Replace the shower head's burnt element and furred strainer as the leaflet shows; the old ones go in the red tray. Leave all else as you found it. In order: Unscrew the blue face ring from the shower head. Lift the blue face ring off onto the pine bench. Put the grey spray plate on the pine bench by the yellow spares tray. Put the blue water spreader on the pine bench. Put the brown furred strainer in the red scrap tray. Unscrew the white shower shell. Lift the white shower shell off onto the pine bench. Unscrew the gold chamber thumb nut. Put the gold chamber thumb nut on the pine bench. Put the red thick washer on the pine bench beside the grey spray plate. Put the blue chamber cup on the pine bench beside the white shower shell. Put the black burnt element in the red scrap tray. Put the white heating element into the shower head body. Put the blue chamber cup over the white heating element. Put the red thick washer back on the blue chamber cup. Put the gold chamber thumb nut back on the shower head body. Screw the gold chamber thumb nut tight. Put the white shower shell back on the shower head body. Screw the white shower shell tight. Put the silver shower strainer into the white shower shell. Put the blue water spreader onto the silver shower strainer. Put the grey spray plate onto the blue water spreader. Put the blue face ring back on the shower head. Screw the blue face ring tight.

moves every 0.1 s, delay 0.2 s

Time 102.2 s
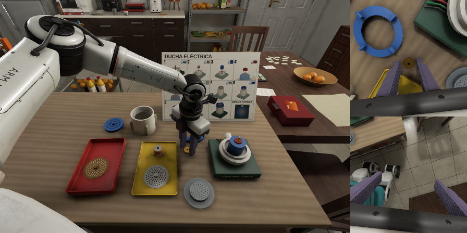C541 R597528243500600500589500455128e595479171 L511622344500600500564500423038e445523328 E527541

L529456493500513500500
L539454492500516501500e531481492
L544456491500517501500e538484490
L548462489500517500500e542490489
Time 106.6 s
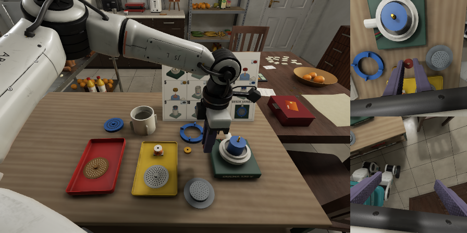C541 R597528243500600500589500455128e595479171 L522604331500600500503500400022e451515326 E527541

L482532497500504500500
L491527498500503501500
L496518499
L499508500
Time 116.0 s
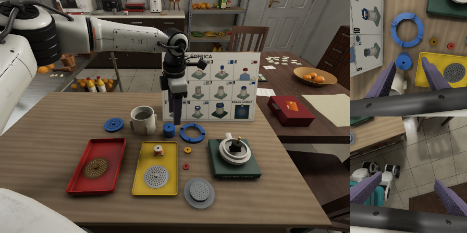C541 R597528243500600500589500455128e595479171 L501597363500600500524500403063e436518327 E527541

L551488472500503500500
L551489471500502500500e542493493
L551489471500502500500e543494490
L551490472500502499500e544497488
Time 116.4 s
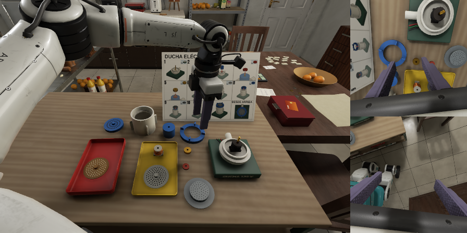C541 R597528243500600500589500455128e595479171 L523592351499600500521500402063e452515326 E527541

L549494473500502499500
L539502478500502499500
L528509485500502500500
L515508493
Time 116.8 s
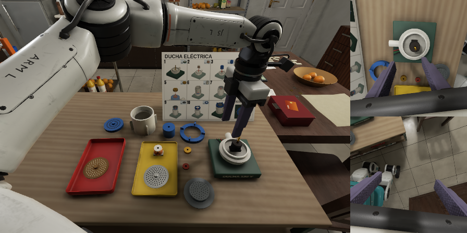C541 R597528243500600500589500455128e595478171 L545588339500600500518500402063e471513320 E527541

hold
hold
L499500500500500499500
hold
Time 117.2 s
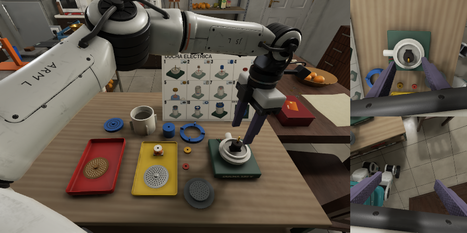C541 R597528243500600500589500455128e595479171 L551591336499600500516500401063e479516317 E527541

hold
L500517500500500500483
L500534500
L500536500
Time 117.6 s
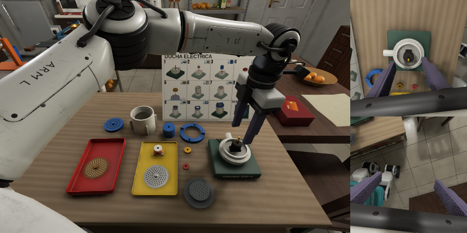C541 R597528243500600500589500455128e595479171 L551591336500600500516500401063e478515318 E527541

L500528500
L500516500
hold
hold
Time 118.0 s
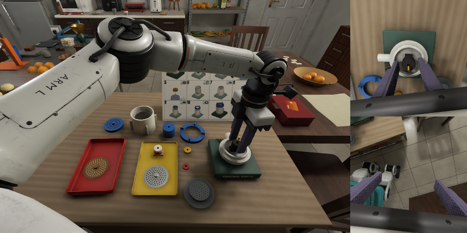C541 R597528243500600500589500455128e595479171 L550606336500600500516500401046e479522319 E527541

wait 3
L500500500500500500460
L500500500500500500460
L500500500500500500460
hold
L500500500500500500468
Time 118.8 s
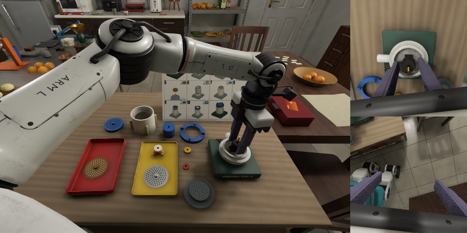C541 R597528243500600500589500455128e595479171 L550606336500600500516500401040e479523319 E527541

hold
L500494500
L500484500
L500473500
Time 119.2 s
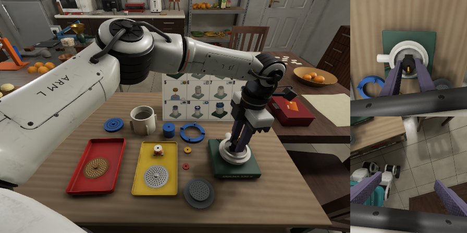C541 R597528243500600500589500455128e595479171 L550606336500600500516500401031e479523319 E527541

L500466500
L500465500
L500469500
L493476500500499500500
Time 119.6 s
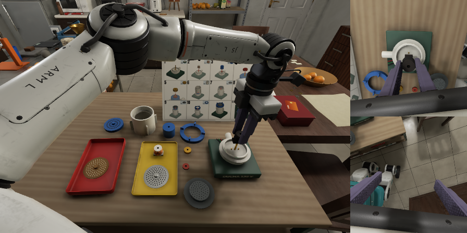C541 R597528243500600500589500455128e595479171 L550593336500600500516500401031e478518319 E527541

L480484501500496500500e479484504
L464493503500492500500
L451502504499490500500
L443509505499489501500
